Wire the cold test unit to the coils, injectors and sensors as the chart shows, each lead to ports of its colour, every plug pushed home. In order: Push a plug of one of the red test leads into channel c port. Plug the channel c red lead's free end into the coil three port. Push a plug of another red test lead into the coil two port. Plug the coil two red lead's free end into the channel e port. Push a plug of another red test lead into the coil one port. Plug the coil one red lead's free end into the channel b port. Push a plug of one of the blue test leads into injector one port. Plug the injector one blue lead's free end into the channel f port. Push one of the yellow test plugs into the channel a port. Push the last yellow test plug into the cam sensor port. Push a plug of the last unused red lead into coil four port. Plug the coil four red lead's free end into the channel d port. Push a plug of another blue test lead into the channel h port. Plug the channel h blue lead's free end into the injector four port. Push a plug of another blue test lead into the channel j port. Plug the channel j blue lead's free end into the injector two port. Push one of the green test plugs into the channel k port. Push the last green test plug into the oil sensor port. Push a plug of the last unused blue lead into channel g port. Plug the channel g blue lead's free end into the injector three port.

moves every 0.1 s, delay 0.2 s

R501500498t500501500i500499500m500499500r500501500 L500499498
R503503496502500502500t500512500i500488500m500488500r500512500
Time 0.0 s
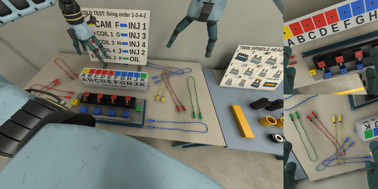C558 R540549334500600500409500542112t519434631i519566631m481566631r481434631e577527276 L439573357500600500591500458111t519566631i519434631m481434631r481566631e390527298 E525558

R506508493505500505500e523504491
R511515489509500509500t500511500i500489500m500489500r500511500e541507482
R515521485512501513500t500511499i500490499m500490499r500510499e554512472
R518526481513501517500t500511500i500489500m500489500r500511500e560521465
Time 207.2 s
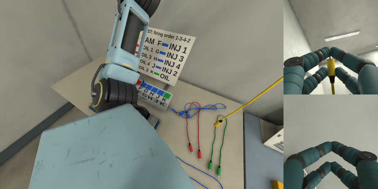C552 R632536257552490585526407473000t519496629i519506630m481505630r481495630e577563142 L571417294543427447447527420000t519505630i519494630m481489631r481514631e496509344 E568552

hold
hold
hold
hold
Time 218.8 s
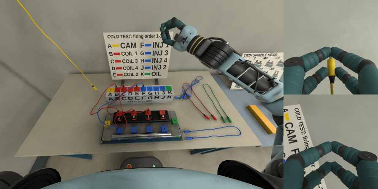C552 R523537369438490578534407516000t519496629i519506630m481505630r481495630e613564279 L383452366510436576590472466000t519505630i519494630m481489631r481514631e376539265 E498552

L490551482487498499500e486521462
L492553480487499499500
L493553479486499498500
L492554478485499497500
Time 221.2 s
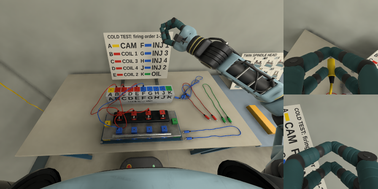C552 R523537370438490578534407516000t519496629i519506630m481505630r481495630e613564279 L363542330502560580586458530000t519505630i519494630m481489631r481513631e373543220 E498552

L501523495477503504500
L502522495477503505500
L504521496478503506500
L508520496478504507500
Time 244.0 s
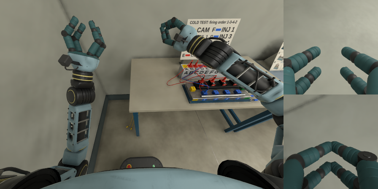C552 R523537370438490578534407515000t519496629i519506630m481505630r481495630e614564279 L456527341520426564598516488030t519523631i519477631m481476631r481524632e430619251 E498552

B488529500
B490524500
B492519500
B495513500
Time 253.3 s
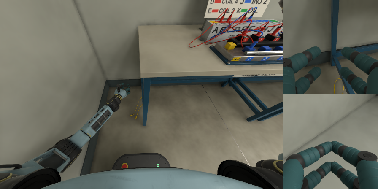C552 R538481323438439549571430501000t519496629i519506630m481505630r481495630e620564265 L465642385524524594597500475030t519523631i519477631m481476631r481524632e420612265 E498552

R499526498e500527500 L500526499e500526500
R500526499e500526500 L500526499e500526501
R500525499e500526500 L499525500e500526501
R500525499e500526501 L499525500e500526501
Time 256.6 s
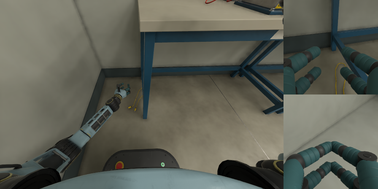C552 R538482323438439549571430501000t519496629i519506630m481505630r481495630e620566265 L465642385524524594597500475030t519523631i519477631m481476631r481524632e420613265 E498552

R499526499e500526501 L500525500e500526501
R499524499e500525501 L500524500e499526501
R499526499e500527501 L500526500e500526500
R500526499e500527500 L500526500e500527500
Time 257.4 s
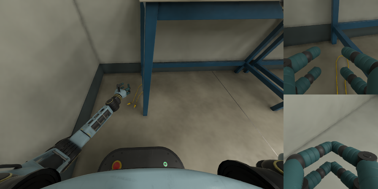C552 R538481323438439549571430501000t519496629i519506630m481505630r481495630e620564265 L466642385524524594597500475030t519523631i519477631m481476631r481524632e420612265 E498552

R499527499e500528500 L499527500e501527500
R500526499e500527500 L499526500e501527500
R500525499e500526500 L500525500e500526501
R500524499e500525501 L500524500e499526501
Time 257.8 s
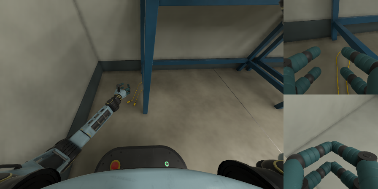C552 R538482323438439549571430501000t519496629i519506630m481505630r481495630e620566265 L465642385524524594597500475030t519523631i519477631m481476631r481524631e420613265 E498552

R499526499e500527500 L500526500e500527501
R499527499e500528500 L500527500e500527500
R499527499e500527500 L500527499e500527500
R499526499e500527500 L500526499e500527500
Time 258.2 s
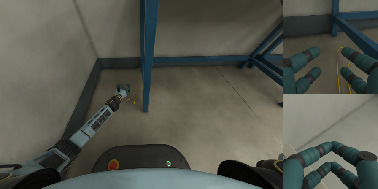C552 R538481323438439549571430501000t519496629i519506630m481505630r481495630e620565265 L465642385524524594597500475030t519523631i519477631m481476631r481524632e420613265 E498552

R500525499e500526501 L500525500e499526500
R500522499e500523501 L500522500e497525501
R500518499e501519502 L500517500e495522502
R499512499e500513501 L500512500e496516501
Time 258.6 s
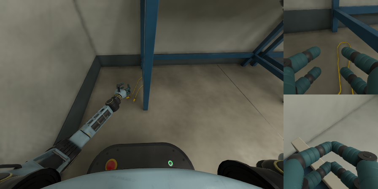C552 R538481323438439549571430501000t519496629i519506630m481505630r481495630e620564265 L465641385524524594597500475030t519523631i519477631m481476631r481524632e420611265 E498552

R499507500e500508501 L500507500e498509501
Re500504500 Le500504500
hold
hold
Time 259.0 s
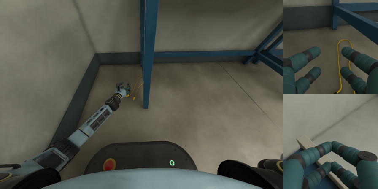C552 R538479323438439549571430501000t519496629i519506630m481505630r481495630e620563265 L465640385524524594597500475030t519523631i519477631m481476631r481524632e418612266 E498552

hold
L502504499499500500500
R500500499 L505509497
L511516495497502501500
L516524492496503501500
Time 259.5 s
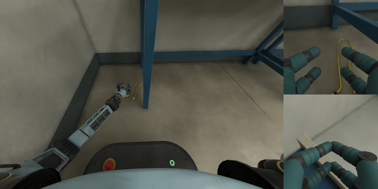C552 R538480323438439549571430501000t519496629i519506630m481505630r481495630e620564265 L466641384524525594597500475030t519523631i519477631m481476631r481524632e419612266 E498552

L522532490495503502500
R499500499 L526538488494504502500
L526538489494504502500
L523534490494504501500
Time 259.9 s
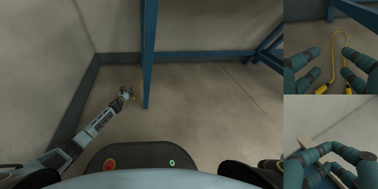C552 R538480323438439549571430501000t519496629i519506630m481505630r481495630e620564265 L473651381527530592596500472030t519523631i519477631m481476631r481524632e424614266 E498552

L518526492
L512518494497502501500
L507510496
hold
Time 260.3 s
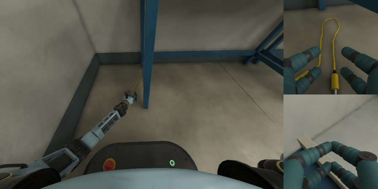C552 R538480323438439549571430501000t519496629i519506630m481505630r481495630e620564265 L479661379529535589595500469030t519523631i519477631m481477631r481524632e431615266 E498552

hold
hold
hold
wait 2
L500499501
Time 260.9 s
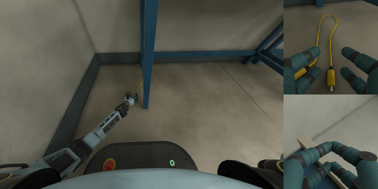C552 R538480323438439549571430501000t519496629i519506630m481505630r481495630e620564265 L480662378530536589595500468030t519523631i519477631m481476631r481524632e431615266 E498552

hold
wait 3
Le498498503
L501499500e492495508
Le486492513
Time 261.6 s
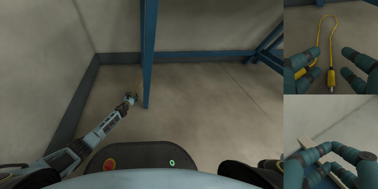C552 R538480323438439549571430501000t519496629i519506630m481505630r481495630e620564265 L480662378530536589595500468030t519523631i519477631m481476631r481524632e431614266 E498552

Le483489516
Le482487519
L499503501t500495500i500505500m500505500r500494500e489489517
L500510503500499500500e502495511
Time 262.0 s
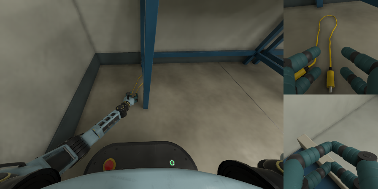C552 R538480323438439549571430501000t519496629i519506630m481505630r481495630e620564265 L480662378529536589595500468030t519523631i519477631m481476631r481524632e426611271 E498552

L501516504m500505500e514499507
L502519503t500493498i500511496m500512496r500488496e519500505
L501518502t500499500i500501500m500502499r500498499e517500504
L501514501m500499500r500502500
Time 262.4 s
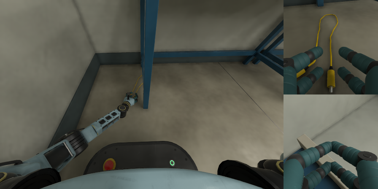C552 R538480323438439549571430501000t519496629i519506630m481505630r481495630e620564265 L481666379529535589595500469018t519518631i519483631m481483631r481517631e428610274 E498552

hold
L500504500r500503501
Lm500498501r500502501
hold
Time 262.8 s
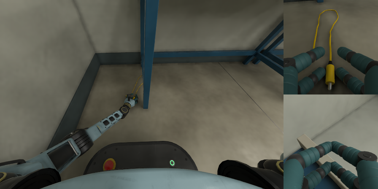C552 R538480323438439549571430501000t519496629i519506630m481505630r481495630e620564265 L481669380529535589595500469018t519518631i519483631m481484630r481516630e431610275 E498552

Lm500497501r500503501
hold
Lt500496500i500505500m500502501r500498501
Lm500503501r500497501
Lt500496500
L500502500t500496500i500505500m500505500r500495500
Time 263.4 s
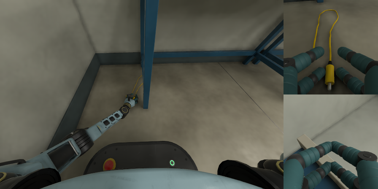C552 R538480323438438549571430501000t519496629i519506630m481505630r481495630e620564265 L481669380529535589595500469015t519516631i519484631m481484631r481516631e431610275 E498552

Lt500496500i500505500r500494500
Lt500496500i500505500m500506500
Lt500495500i500505500r500493499
Lt500495500i500505500m500507499r500493499
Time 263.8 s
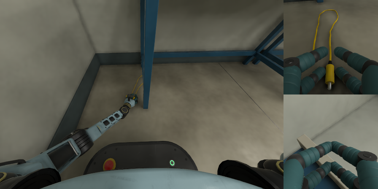C552 R538480323438438549571430501000t519496629i519506630m481505630r481495630e620564266 L481669380529536589595500469005t519511631i519490631m481484632r481515632e431610275 E498552

Lt500495500m500508499r500492499
hold
L500502500m500508499r500492499
L500499500t500498499i500503499m500506498r500495498
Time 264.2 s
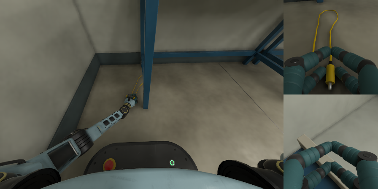C552 R538480323438438549571430501000t519496629i519506630m481505630r481495630e620564266 L481669380529535589595500469000t519506632i519493632m481485633r481514633e431610275 E498552

L500494500t500495497i500509496m500511495r500489495
L500485501t500491496i500515493m500517493r500483493
L499477501t500488494i500520490m500521490r500479490
L500480500500500499500i500519490m500521490
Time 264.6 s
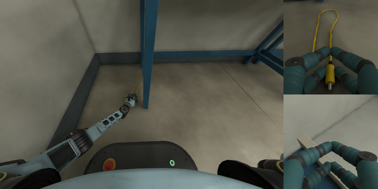C552 R538480323438439549571430501000t519496629i519506630m481505630r481495630e620564265 L481668380529536589595500469000t519505631i519494632m481487632r481512632e430610274 E498552

Lr500480490
hold
hold
hold
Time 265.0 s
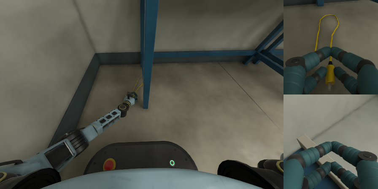C552 R538480323438439549571430501000t519496629i519506630m481505630r481495630e620564265 L481663380529536589595500469000t519505631i519494631m481487632r481512632e426610274 E498552

hold
L498496501500501500500
L495492504
L491485509499502501500
L487479513498503501500
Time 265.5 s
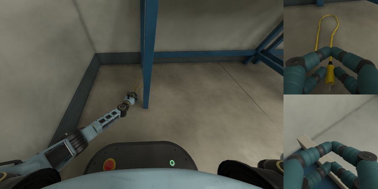C552 R538480323438439549571430501000t519496629i519506630m481505630r481495630e620564265 L480662380530536588595500468000t519505631i519494631m481487632r481512632e425609274 E498552

L482472517497504501500
L479469520497505501500
L479469520497505501500
L482472517497505501500e476463525
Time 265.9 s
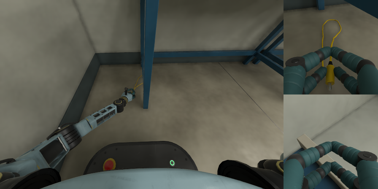C552 R538480323438439549571430501000t519496629i519506630m481505630r481495630e620564265 L475654385532539586594500465000t519505631i519494631m481487632r481511632e417602281 E498552

L486478513497503501500e482467521
L489484509498502501500e488474516
Le494484509
hold
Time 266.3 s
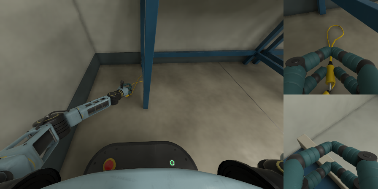C552 R538480323438439549571430501000t519496629i519506630m481505630r481495630e620564265 L470646390535542584592500461000t519505631i519494631m481487632r481511632e410592287 E498552

hold
L500499500
hold
hold
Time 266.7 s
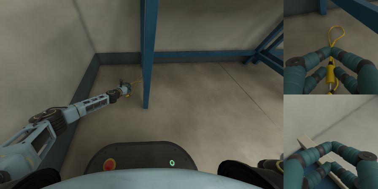C552 R538480323438439549571430501000t519496629i519506630m481505630r481495630e620564265 L469646391535542583592500461000t519505631i519494631m481487632r481511632e410590289 E498552

L500498500
L502495502501501498500
L505487504503503496500
L508479507506505494500e501503499
L510471508508508492500e500503498
L511467508508510492500e500504497
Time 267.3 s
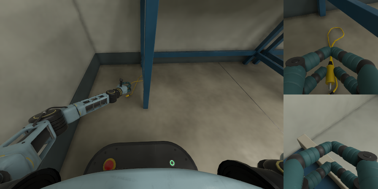C552 R538480323438439549571430501000t519496629i519506630m481505630r481495630e620564265 L471643392538540583591499459000t519505631i519494631m481487632r481511632e410590288 E498552

L510466506507512493500e500505496
L506470505505513495500e500506495
L499477503501512497500e500507495
L489488502496510502500e500507494
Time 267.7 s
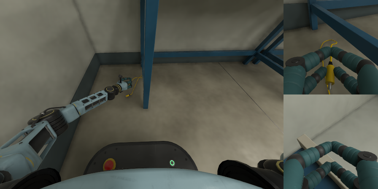C552 R538480323438439549571430501000t519496629i519506630m481505630r481495630e620564265 L474632394551529581586495448000t519505631i519494631m481487632r481511632e409591288 E498552

L477499502492505506500e499507493
L466509503489500510500e500507493
L456515505486495512500e500506494
L448518506485490513500e499505495
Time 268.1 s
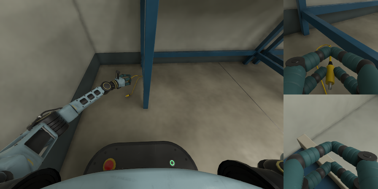C552 R538480323438439549571430501000t519496629i519506630m481505630r481495630e620564265 L469629395558536573580494440000t519505631i519494631m481487632r481511632e409593286 E498552

L445518505486486512500e499504496
L446516504488485511500e499503496
L454513502490486510500e499502497
L466509502493489507500e500502499
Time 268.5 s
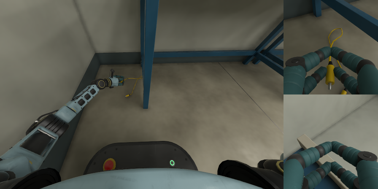C552 R538480323438439549571430501000t519496629i519506630m481505630r481495630e620564265 L454635397545553572586496450000t519505631i519494631m481487632r481511632e408594284 E498552

L480504501e500501499
L491501501499497502500
hold
hold
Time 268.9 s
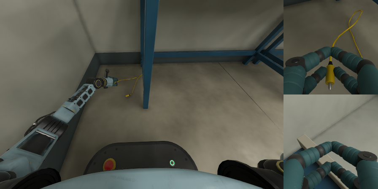C552 R538480323438439549571430501000t519496629i519506630m481505630r481495630e620564265 L442638397532561572592499460000t519505631i519494631m481487632r481511632e408595283 E498552

hold
hold
hold
hold
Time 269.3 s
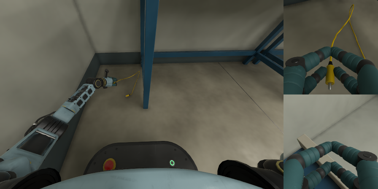C552 R538480323438439549571430501000t519496629i519506630m481505630r481495630e620564265 L442638397531562572592500461000t519505631i519494631m481487632r481511632e408595284 E498552

hold
L500496499500499501500
L501491498
L501484497
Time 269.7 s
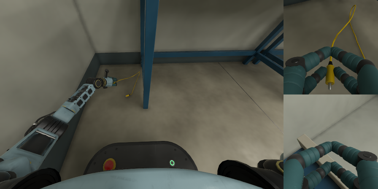C552 R538480323438439549571430501000t519496629i519506630m481505630r481495630e620564265 L442638397531562572592500461000t519505631i519494631m481487632r481511632e408595284 E498552

L501476496499499501500
L501467495
L501459494499498501500
L502450493498497500500
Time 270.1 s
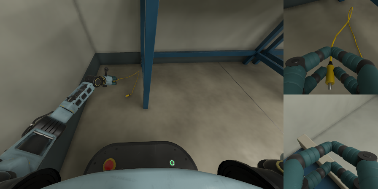C552 R538480323438439549571430501000t519496629i519506630m481505630r481495630e620564265 L442631396529563572592501462000t519505631i519494631m481487632r481511632e406594283 E498552

L502443493498497500500
L502437492498497501500
L502434492498497501500e490479509
L502433491498497501500
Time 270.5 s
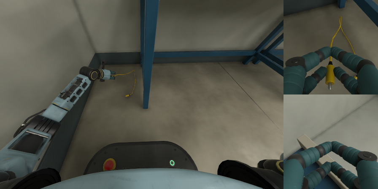C552 R538480323438439549571430501000t519496629i519506630m481505630r481495630e620564265 L443614394526564572594501465000t519505631i519494631m481487632r481511632e402590283 E498552

L502433491497497500500
L502433491497497501500
L502432491497497501500
L503432491497497501500
